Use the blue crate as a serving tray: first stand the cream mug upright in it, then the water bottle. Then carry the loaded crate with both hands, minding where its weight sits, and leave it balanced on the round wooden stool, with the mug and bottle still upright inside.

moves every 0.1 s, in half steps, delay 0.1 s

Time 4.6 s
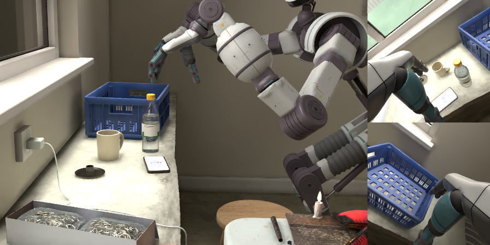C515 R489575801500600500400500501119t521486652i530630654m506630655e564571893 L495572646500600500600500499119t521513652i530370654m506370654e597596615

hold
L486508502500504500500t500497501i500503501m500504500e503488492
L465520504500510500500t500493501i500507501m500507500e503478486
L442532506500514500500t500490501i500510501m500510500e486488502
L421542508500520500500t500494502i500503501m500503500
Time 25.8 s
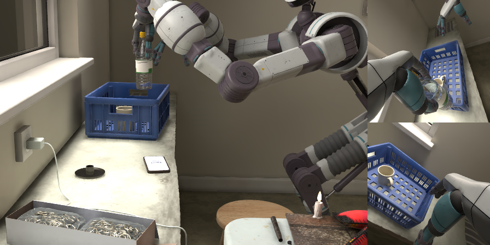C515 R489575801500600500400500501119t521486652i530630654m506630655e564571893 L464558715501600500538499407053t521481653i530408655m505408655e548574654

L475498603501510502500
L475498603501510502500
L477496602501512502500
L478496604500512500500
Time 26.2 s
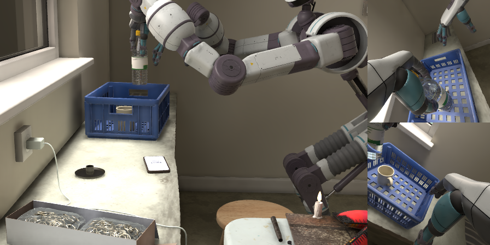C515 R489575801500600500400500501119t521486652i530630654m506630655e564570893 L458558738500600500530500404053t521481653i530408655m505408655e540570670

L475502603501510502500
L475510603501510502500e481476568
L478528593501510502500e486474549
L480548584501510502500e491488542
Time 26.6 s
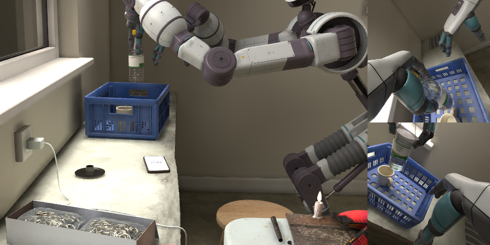C515 R489575801500600500400500501119t521486652i530630654m506630655e564571893 L453559761501600500521500402053t521481653i530408655m505408655e534565687

L485572563501508502500e499518535
L488590544e505542522
L492598523
L497598508501502502500
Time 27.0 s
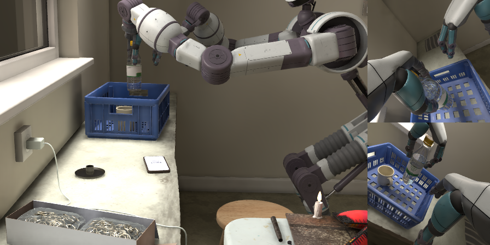C515 R489575801500600500400500501119t521486652i530630654m506630655e565570893 L449574775500600499516499401053t521481653i530408655m505408655e534567695

L503580501
L502556499
L502528499
hold
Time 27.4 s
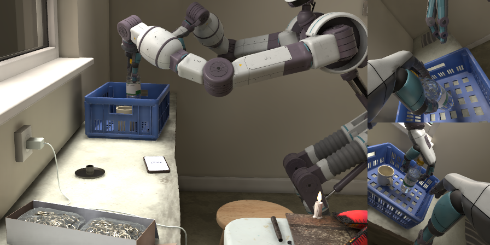C515 R489575801500600500400500501119t521486652i530630654m506630655e564571893 L449592777500600500515500401053t521481653i530408655m505408655e536577695

hold
hold
hold
hold
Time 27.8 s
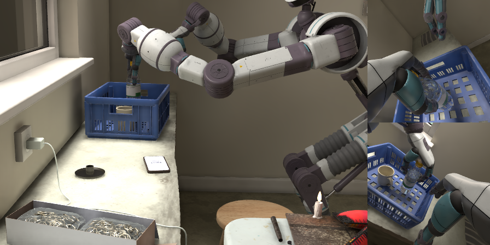C515 R489575801500600500400500501119t521486652i530630654m506630655e564571893 L449593777500600500515500401053t521481653i530408655m505408655e536578694

L499522498
L500546500
L500556500
L500548500
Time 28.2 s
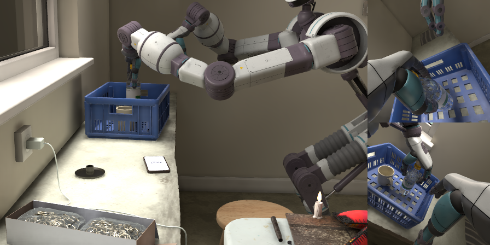C515 R489575801500600500400500501119t521486652i530630654m506630655e564571893 L449598776500600500515500401053t521481653i530408655m505408655e537581694

L502532499
L502520499
L502514499
L500514500
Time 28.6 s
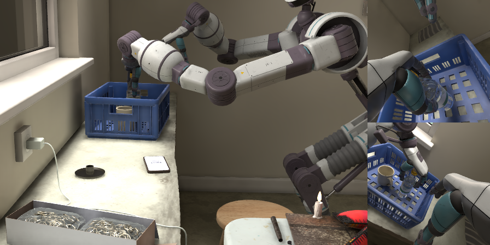C515 R489575801500600500400500501119t521486652i530630654m506630655e564571893 L449607776500600500515500401053t521481653i530408655m505408655e539585694

L500508500
hold
hold
hold
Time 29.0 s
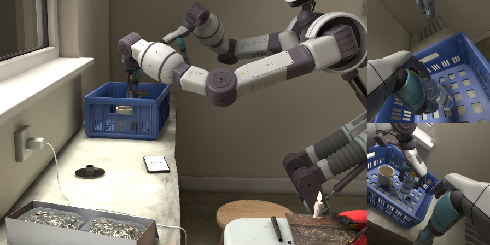C515 R490575801500600500400500501119t521486652i530630654m506630655e564571893 L449608776500600500515500401053t521481653i529408655m505408655e539586694

R490504502498508501500t500503501i500497501m500497500 L500506500t500487499i500508499m501504499
R481506506499518503500t500506501i500493501m500493500 L500504500t499500500i500501500m500501500
R473510507497528503500t500510501i500490501m500490500 Lt500501500i500499500m500499500
R469512508497534503500t500511501i500490500m500489500e487490490 L500502500
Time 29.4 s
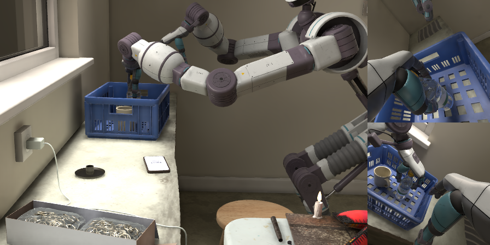C515 R487576801499600499400499507117t521489653i530626655m506627654e564571892 L449608776499600500515500401055t521482654i530408655m506407655e539586694

R465514510498534505500t500511500i500491500m500489500e486476493 L500500500t500499500i500499500m500499500
R465512510498536505500t500511500i500490500m500489500e487468495 L500494500t501500500i500499500m500499500
R465514510496536506500t500510500i500489500m500489500e487460495 L500472500t500504500i500495500m500495500
R464512508496536506500t500510500i500490500m500489500e485452495 L500446500t500507499i500489499m500489499
